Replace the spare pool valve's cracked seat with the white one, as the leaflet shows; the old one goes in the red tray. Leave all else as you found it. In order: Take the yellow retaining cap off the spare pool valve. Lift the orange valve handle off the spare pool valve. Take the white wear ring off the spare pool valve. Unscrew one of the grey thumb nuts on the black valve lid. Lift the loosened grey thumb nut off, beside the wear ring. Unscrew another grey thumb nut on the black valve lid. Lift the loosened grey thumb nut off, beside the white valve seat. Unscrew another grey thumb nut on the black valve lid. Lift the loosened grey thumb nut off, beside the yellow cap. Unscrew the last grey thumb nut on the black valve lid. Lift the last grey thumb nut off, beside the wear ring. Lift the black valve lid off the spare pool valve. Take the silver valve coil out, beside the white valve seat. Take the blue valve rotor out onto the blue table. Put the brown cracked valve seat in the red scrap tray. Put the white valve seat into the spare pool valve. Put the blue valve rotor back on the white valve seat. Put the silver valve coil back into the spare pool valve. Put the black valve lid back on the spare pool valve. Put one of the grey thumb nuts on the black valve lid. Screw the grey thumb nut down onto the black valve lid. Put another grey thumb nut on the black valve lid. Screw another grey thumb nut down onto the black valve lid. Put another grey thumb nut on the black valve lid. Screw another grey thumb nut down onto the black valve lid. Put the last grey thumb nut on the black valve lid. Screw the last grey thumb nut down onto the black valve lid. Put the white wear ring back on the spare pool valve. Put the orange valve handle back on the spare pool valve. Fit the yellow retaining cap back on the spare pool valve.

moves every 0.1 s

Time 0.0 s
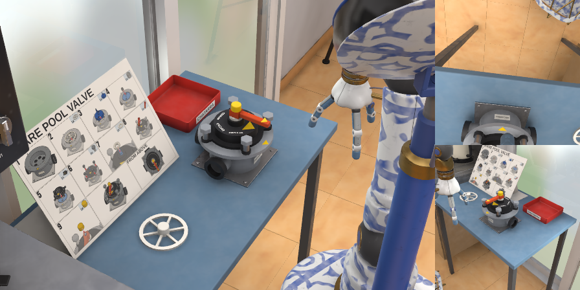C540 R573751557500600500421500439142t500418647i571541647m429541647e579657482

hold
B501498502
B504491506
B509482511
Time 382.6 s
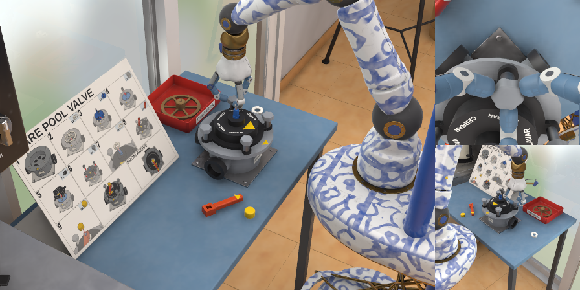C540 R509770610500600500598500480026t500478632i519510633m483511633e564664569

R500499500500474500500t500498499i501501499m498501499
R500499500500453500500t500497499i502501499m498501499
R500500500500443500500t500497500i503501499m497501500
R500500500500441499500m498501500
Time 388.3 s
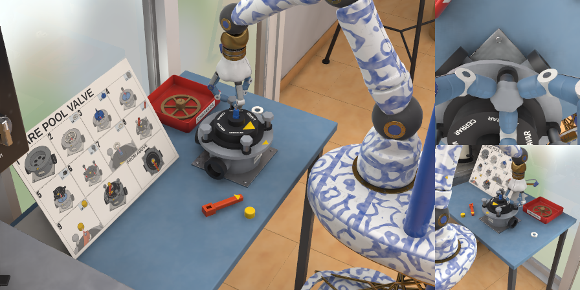C540 R509771610500600500597500478023t500480632i516509632m483511632e564664569

R500498498500498500500t500499500i499500500m501500500
Ri501500500m499500500
R500499499500494499500t500499500i501501500m498501500
R500499499500474499500t500498500i501501499
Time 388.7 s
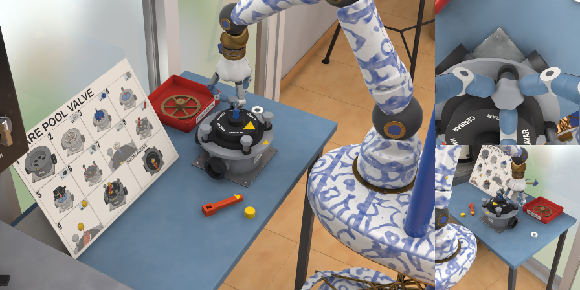C540 R509771610500600500599500487027t500478632i519511634m482512632e564664569

R500500499500453500500t500497500i501501499m497502500
R500500500500444500500t500497500i502501499
R500500500500441500500i502500499
R500500500499441500500
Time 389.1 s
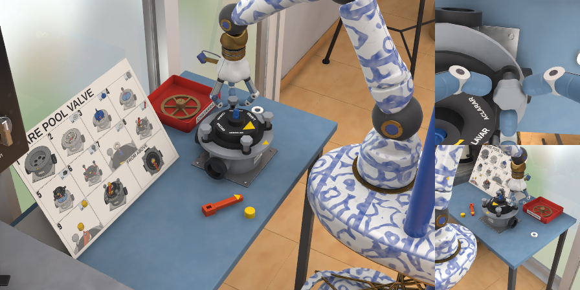C540 R509771609500600500576500565033t500475632i521512632m479513633e566664572

R501499501499442500500i501501500
R500500501500441500500m499500500
R500500500500441500500e506500511
R500500500500442500500
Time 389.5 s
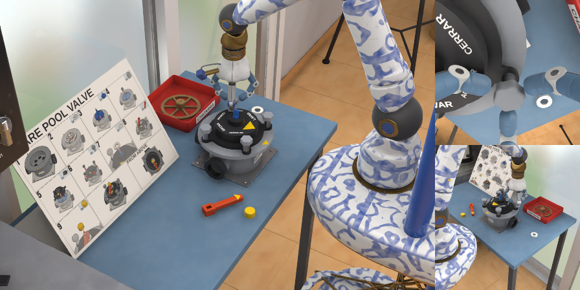C540 R509771610500600500498500600034t500475632i521513632m479513633e568664576

R500500500499441500500
R500500500499441500500
R500500500500442500500
R501500500500442500500
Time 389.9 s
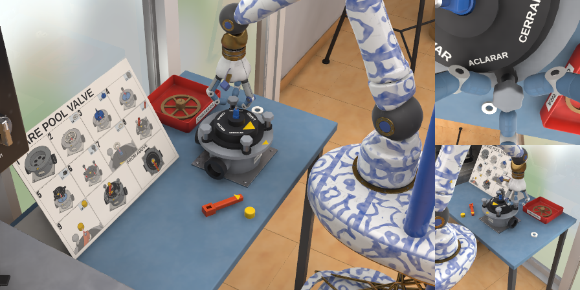C540 R509771610500600500421500561034t500475632i521513632m478513633e570664580

R500500500500441499500
R500500500500442499500
R500500500499442500500
R501500500499442500500
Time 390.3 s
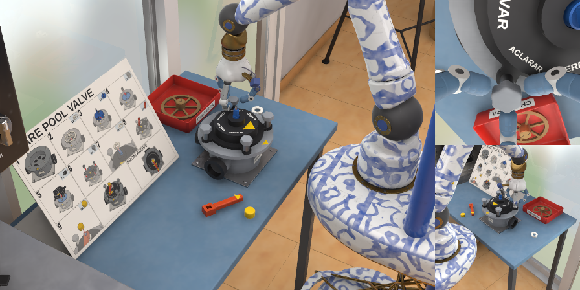C540 R509771610500600500403500477034t500475632i521513632m478513633e572664583

R500500501500441500500
R500500500500442500500e507503513
R500500500500442500500
R501500500500441500500
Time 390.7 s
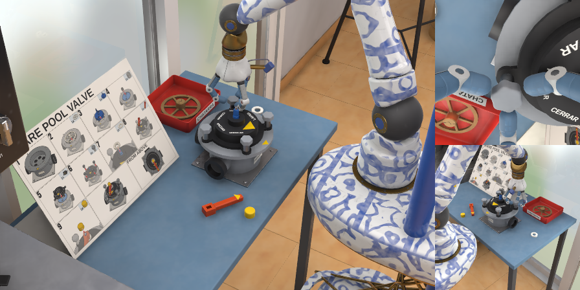C540 R509771610500600500456500410034t500475632i521513632m478513633e575665589

R500500500500442499500
R500500500499442499500
R500500500499446500500t500503500i498498500m502498500
R500499500500466500500t500505500i496497500m504497500
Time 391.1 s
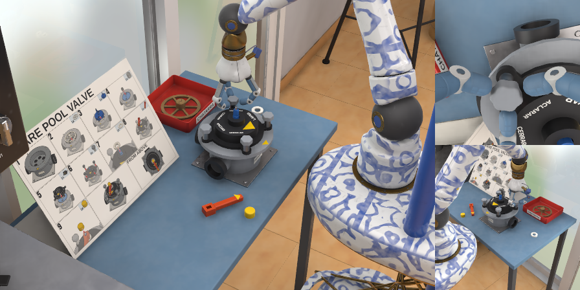C540 R509771610500600500535500406032t500476632i521512632m479512633e578667594

R500500500500488500500m504497500
R500500500500498500500t500503500i496498500m504497500
R500500500500504500500t500498500i496498500m504497500
R500500499500525500500t500500499i498499499m502499498
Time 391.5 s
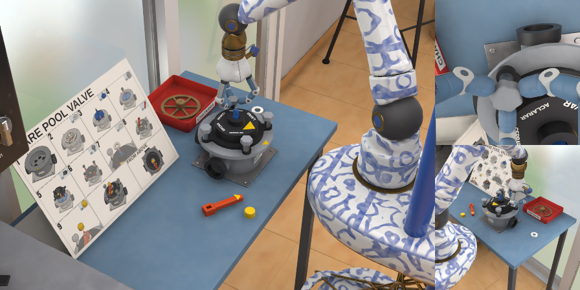C540 R509771610500600500533500406025t500478632i517510633m483510633e578668595

R500500500500547500500t500504498i495497497m506497496
R500500500501557500500t500508496i491496493m509495493
R500500500501559500500i490495493m510493493
R500499500501558500500
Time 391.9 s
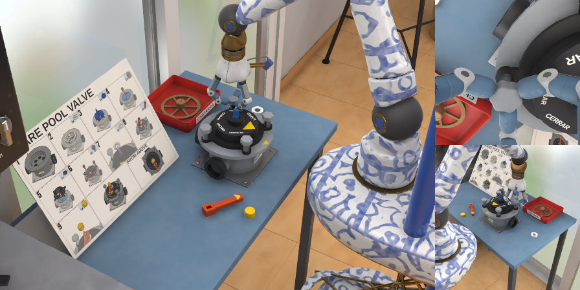C540 R509771610500600500451500413023t500479632i516509631m483510632e575666589

R500499500500559501500i491496495
R501499500500559501500
R501499500500559500500
R501499500500559500500
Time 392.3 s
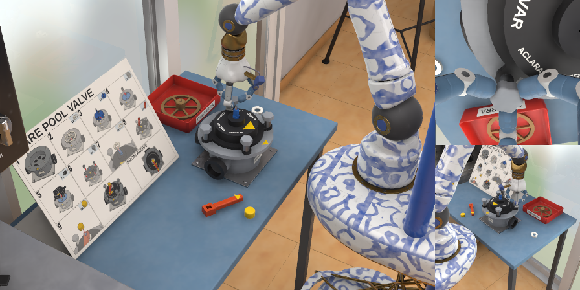C540 R508771610500600500401500483023t500480631i516509632m483510632e572664584

R501499500501559500500
R501499500501559500500
R501499499500559500500
R501499499500558500500
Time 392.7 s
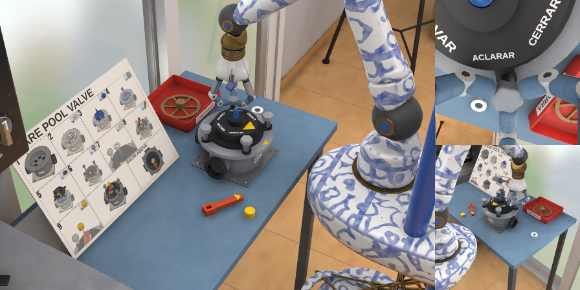C540 R508771610500600500425500566023t500480631i516509632m483510632e570664580

R501499499500559500500e498499494
R501499499500559500500
R501499499500559500500
R501499499501559500500
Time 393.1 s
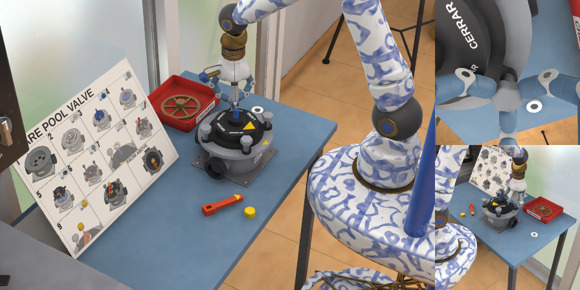C540 R508771610500600499504501600023t500480632i516509632m484510632e568664577

R501499499501560500500
R501498498500559500500i491495494m509492494
R500498498500559500500
R500499498501559500500
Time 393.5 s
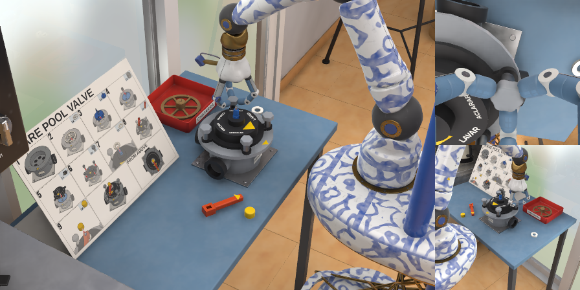C540 R509771610500600500580500559023t500480632i517509632m484510632e566664573

R500499498501559500500
R500499498500558500500
R500499499500555500500
R500498499500534500500
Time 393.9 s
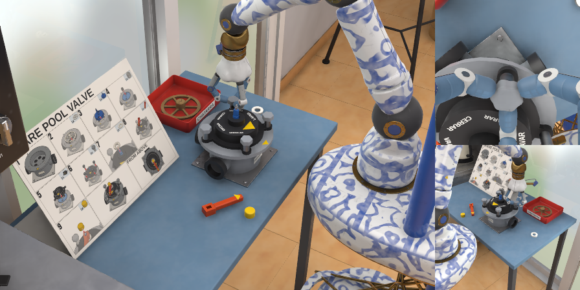C540 R509771610500600500598500482023t500480632i517509632m484510632e564664569

R499498499500512500500
hold
hold
R500500500500500500500m508492493
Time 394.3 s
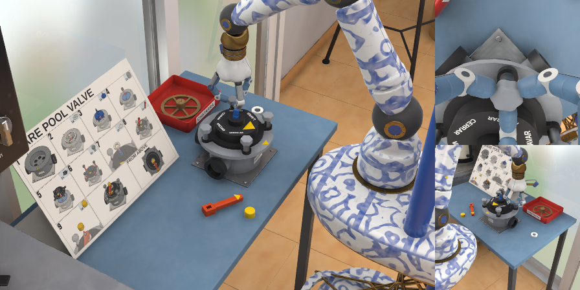C540 R509771610500600500597500477023t500480632i517509632m484510632e564664569

hold
hold
hold
R500500500500500500500
hold
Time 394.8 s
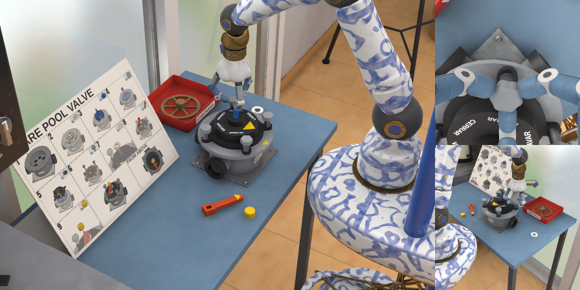C540 R509771610499600500597500477023t500479632i516509632m484509632e564664569

hold
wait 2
R499499499500499500500t500503499i496498498m504496498
R499498499500498499500t500499500i500500501m501500500
R499498499500498499500i501500500m499500500
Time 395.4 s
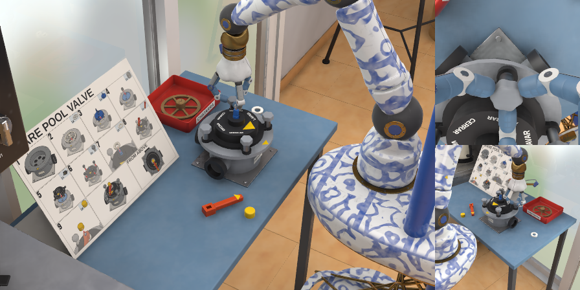C540 R509771610500600500598500479025t500478632i518510633m483510633e564664569

R499499499500494500500t500498499i501501499m499501499
R500499500500474500500t500498500i501501499m498501499
R500499500500453500500t500497500i502501499m497501500
R500500500500444500500t500498500
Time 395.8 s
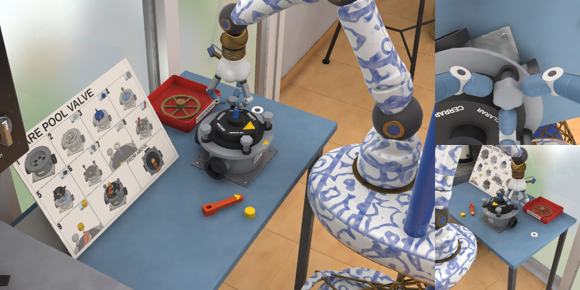C540 R509771610500600500596500527031t500476632i520512632m481511632e565664570

R500500500500442500500i502500499m498501500
R500500500500441500500i501500500m498501500
R500499501500442500500
R501500501500442500500t500500501i501501501
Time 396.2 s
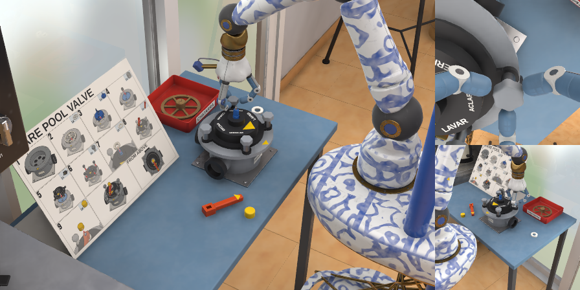C540 R509771610500600500540500592033t500475632i521512632m479512632e567664574

R500500500499442500500
R500500500499442500500
R500500500500441500500
R501500500500441500500
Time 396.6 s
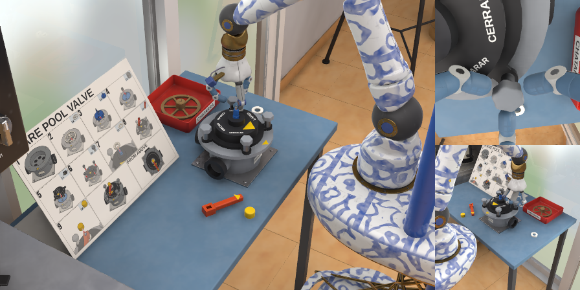C540 R509771610500600500455500589034t500475632i522512632m478512632e569664577

R500500500500441499500
R500500500500442499500
R500500500499442500500
R500500500499442500500e507502512
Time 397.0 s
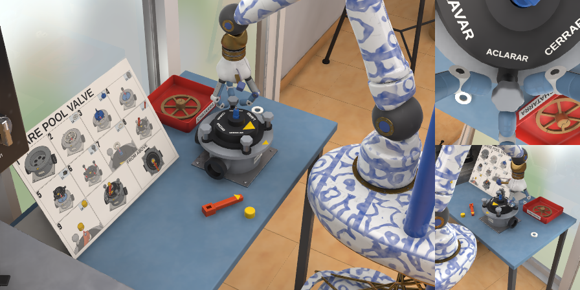C540 R509771610500600500402500521034t500475632i522512632m478512632e571664580

R500500500500441500500
R500500500500442500500
R500500500499442499500
R500500500499442499500
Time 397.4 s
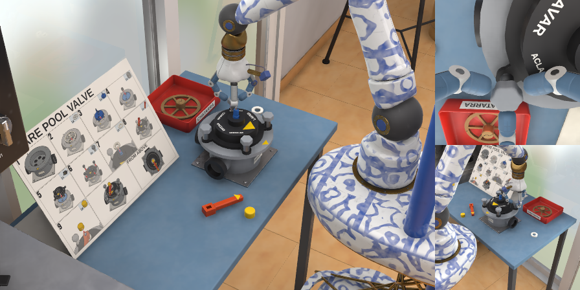C540 R509771610500600500421500438034t500475632i522512632m478512632e573665585

R500500500500442500500
R501500500500442500500
R500500500500445500500t500503500i498499500m502499500
R500500500500466500500t500505500i496498500m504498500
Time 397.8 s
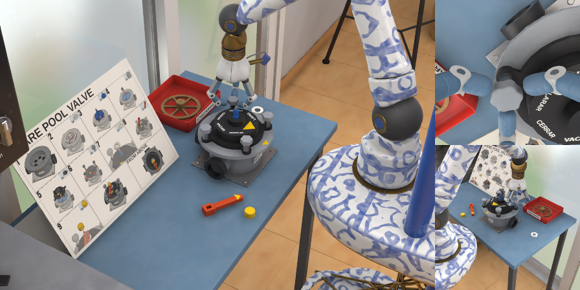C540 R509771610500600500491500400032t500477632i521512632m479512632e575666590

R500500500500487500500t500505500i496498500m504498500
Rt500504500i496498500m504498500
R500500500500504500500t500498500i496498500m501500500
R500500499500525500500t500499499i499499499m501499499
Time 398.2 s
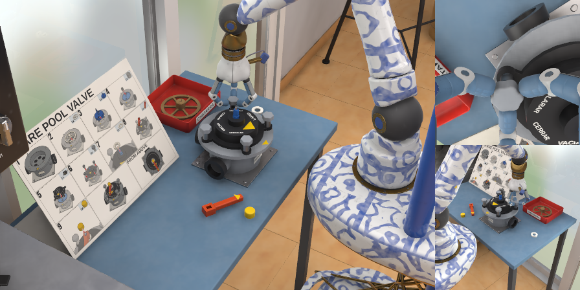C540 R509771610500600500489500401026t500478633i517510633m482511633e576666590

R500500500500547500500t500503498i496497497m505497497
R500500500500557500500t500507496i492496494m509494494
R500499500500559500500t500508495i490495493m511493493
R500499500501559500500t500507496i490495494m510493494
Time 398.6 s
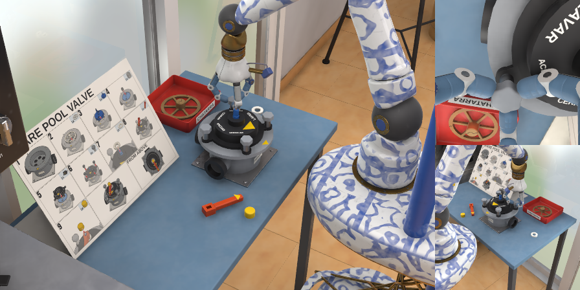C540 R508771610500600500419500442023t500480632i516509631m483510632e573665586

R500499500501560500500
R501499500500559501500
R501499500500559501500
R501499500500558500500
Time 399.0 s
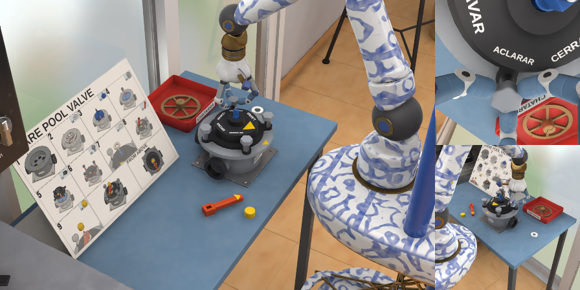C540 R508771610500600500404500527023t500480632i516509632m483511632e571664581

R501499500500559500500
R501499500500559500500e497499494
R501499499500559500500
R501499499501558500500
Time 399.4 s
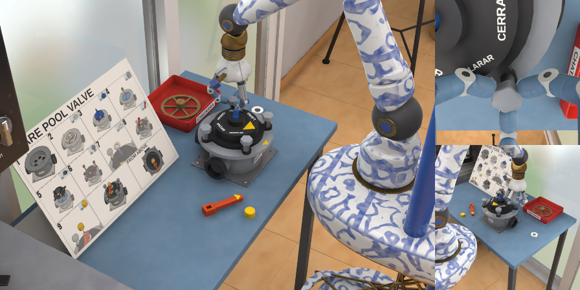C540 R508771610500600500461500592023t500480632i517509632m484511632e569664578

R501499499501558500500
R501499499500559500500
R501499499500559500500
R501499499500559500500
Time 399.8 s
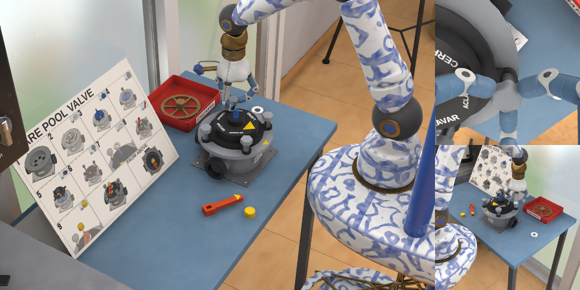C540 R509771610500600500546500589023t500480632i517509632m484511632e567664574

R501499499500559500500
R500499499500559500500
R500499499501559500500
R500499498501559500500
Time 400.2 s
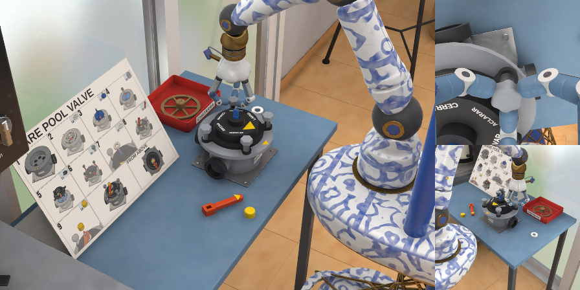C540 R509771610500600500598500519023t500480632i517509632m484511632e564664571

R500499499500555500500
R500499499500533500500
R500499499500512500500
hold
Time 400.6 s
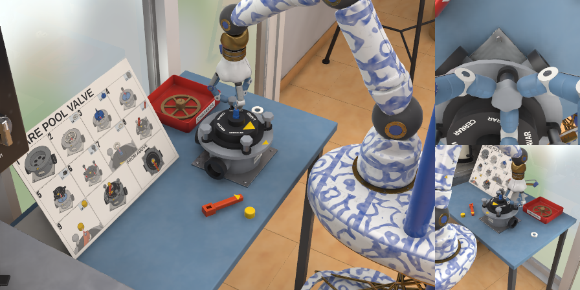C540 R509771610500600500597500478023t500480632i518508632m485511632e563664568

Ri489497494m508492493
Rt500505497i491498495m506494495
Rt500502499i497499498m502498498
R500499499500499500500t500499500i501500500m499500500
Rt500499500i501500500m499501500
R500499500t500498500i501501500m498501500
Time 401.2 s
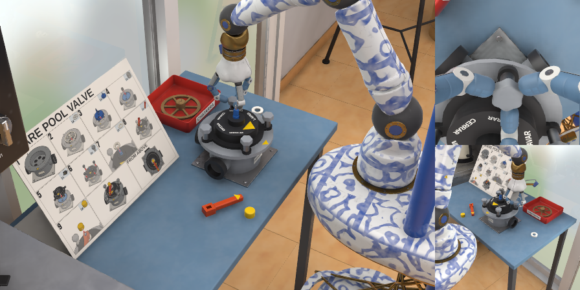C540 R509771610500600500598500479027t500478632i520509633m483512632e563664568

Rt500498500i501501500m498501500
R500498500t500494500i504503500m494503500
R500492500t500495500i504504500m494502500
R500485500t500497500
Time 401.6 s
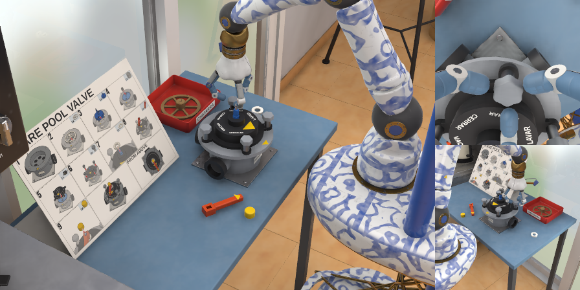C540 R509769610500600500598500479037t500473632i523512633m478514632e564664568

R500481500m498500500
R500480500t500499500i501501500m498500500
R502484502500498500500t500497500i503502500m496501500
R503490505500493500500
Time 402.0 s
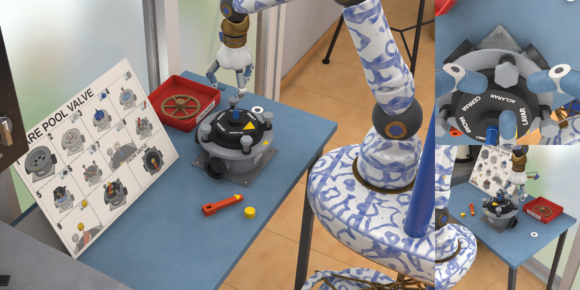C540 R509761610499600500598501481043t500471632i526514633m475515633e567662567

R506496511500483499500
R510502516500473499500
R511505517500462500500
R511507517500453500500
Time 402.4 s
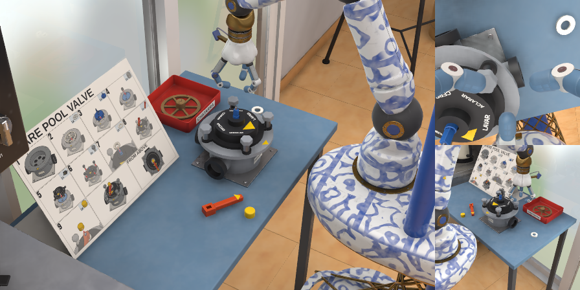C540 R513762617500600500596500528046t500470632i527515633m473515633e568662570

R511508517500448500500
R510509517500446500500
R510510516500445500500
R509511516500445500500e504503518
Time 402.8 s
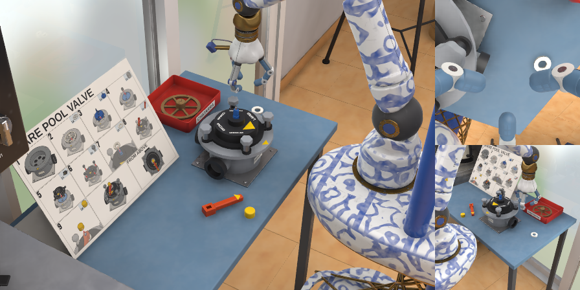C540 R517767624500600500546500589046t500470632i527515633m473515633e569663576

R509512516500445500500
R510512515500446500500
R509513514500445500500
R509514514500445499500
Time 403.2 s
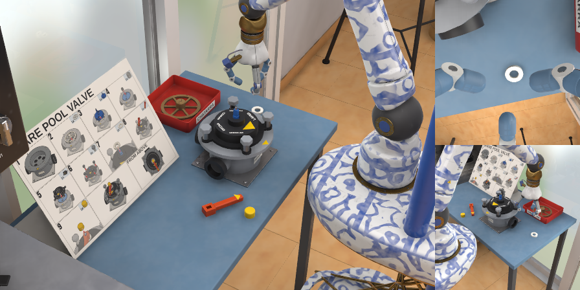C540 R521772631500600500465500594046t500470632i527515633m473515633e571665583

R508515513500445500500
R507515512499445500500
R507516512500446500500
R507518511500446500500
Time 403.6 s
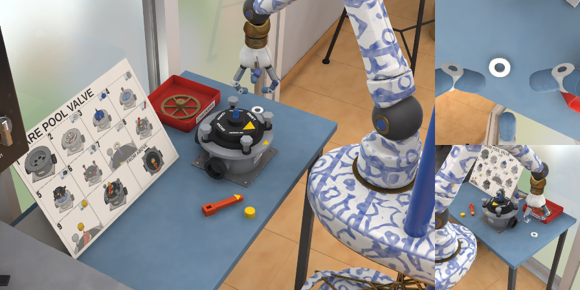C540 R524779636500600500408500538046t500470632i527515633m473515633e573668591

R506518509500446500500
R505518508500448500500
R505519507500455500500
R503520505500464500500
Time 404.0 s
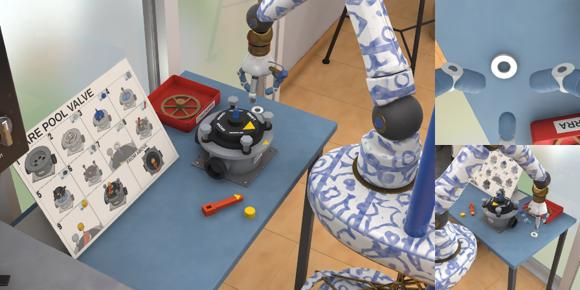C540 R526788640500600500405500468046t500470632i527515633m473515633e575672600

R502519503500475500500
R501516501500486500500
R501509500500494500500
hold
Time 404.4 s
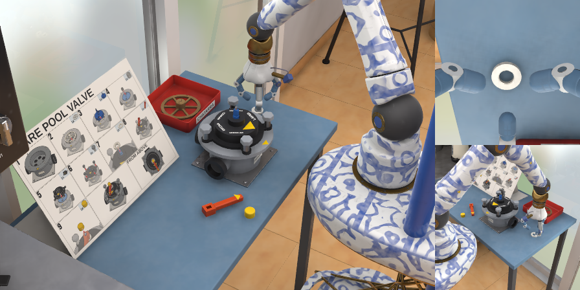C540 R526793640500600500414500450046t500470632i527515633m473515633e574675604

hold
hold
R500505500
R500510500
R500512501
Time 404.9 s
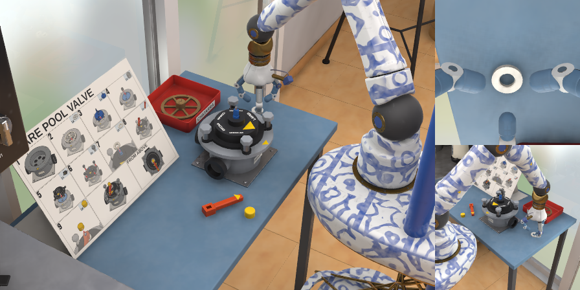C540 R527796640500600500413500450046t500470632i527515633m473515633e574676605

R500512500t500501500i497499500m502499500
R499510500t500503500i495498500m504498500
R500507500m504498500
R500504500t500505500i495497500m504498500
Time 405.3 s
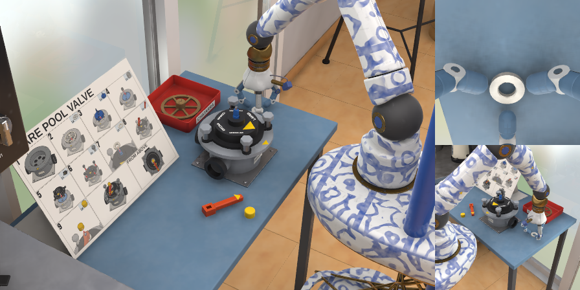C540 R526800640500600500413500450039t500472632i523514633m476514633e572679607

Rt500505501i496497500m504497500
Ri496497500m504497500
Rt500503500i495497500m504498500
Rt500503500i495497500m505498500
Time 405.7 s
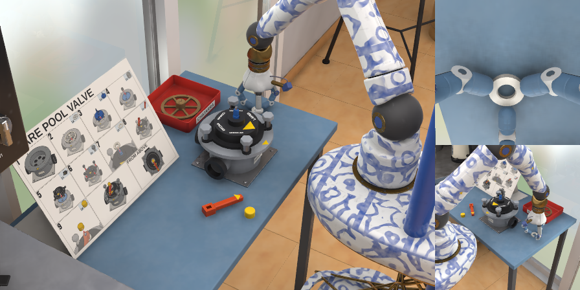C540 R526800640500600500413500450028t500477633i518510633m481511633e572679607

Rt500504500i495497500m504498500
Rt500500499i497499498m503499498
Rt500502497i494497496m506497496
R500500500t500505496i492495494m508496494
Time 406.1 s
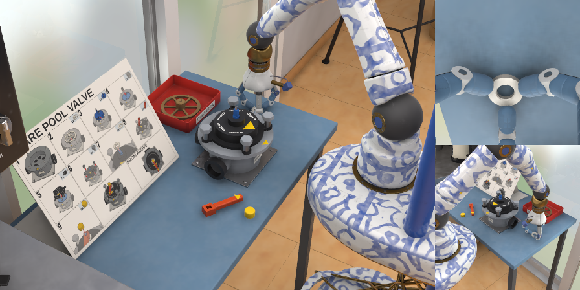C540 R526800640500600500413500450027t500477633i517510633m481510633e572679607

R500493500t500504497i495497496m506497496
R500483499
R499471496e511486489
R497462492t500503498e513482483
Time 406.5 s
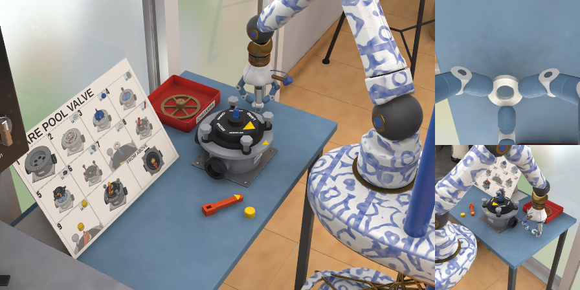C540 R526793640500600500413500450027t500477632i517510633m481510633e575675604

R495457486e511480477
R493455479t500504498i494496496m507497496e510479473
R491459472t500505497m508497495
R489463468i493496496
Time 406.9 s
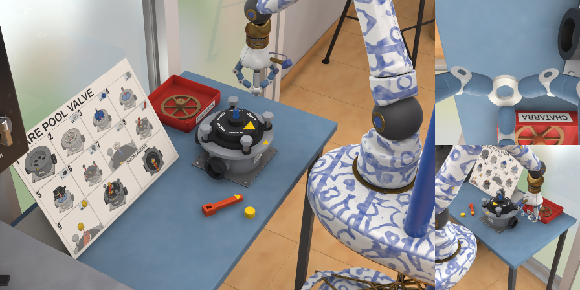C540 R524774631500600500413500450027t500476632i517510633m481510633e579666593

R487467464m508496495
R486470460
R486475458
R485479457
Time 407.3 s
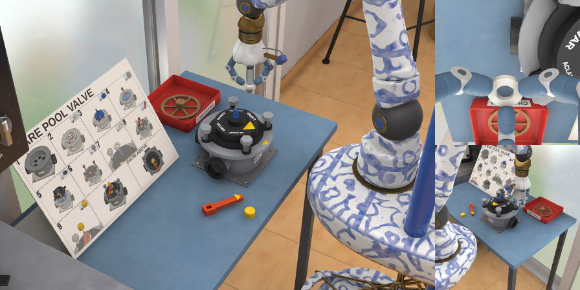C540 R518761614500600501413500450027t500477632i517510633m481510633e582660580

R484482455
R484486455
R487492460
R489497468
